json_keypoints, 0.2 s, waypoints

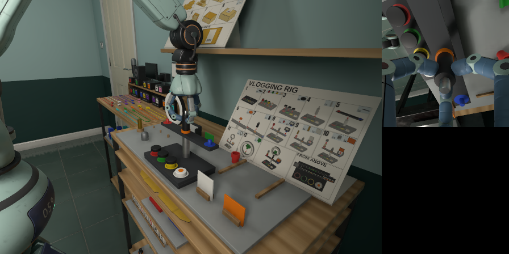R 463 79 981, 0 1 -100, 87 -50 0, 19, tips 0 -18 131, 15 8 132, -15 10 132. Base. Camera 281 -512 1195, 30 89 -35, 95 -32 1
{"arm": {"points": [462.6, 77.3, 1100.9, 446.0, 88.4, 980.9, 479.9, 68.8, 980.8], "thumb": [0.0, -17.9, 131.4], "index": [14.8, 8.4, 132.1], "middle": [-15.0, 9.7, 131.7]}, "base": [0.0, 0.0, 0.000]}

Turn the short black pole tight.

{"arm": {"points": [461.3, 77.3, 1101.9, 451.9, 85.9, 981.9, 471.8, 71.1, 981.8], "thumb": [0.0, 0.5, 117.4], "index": [-12.3, -5.3, 106.1], "middle": [9.9, -6.6, 107.2]}, "base": [0.0, -0.1, 0.000]}
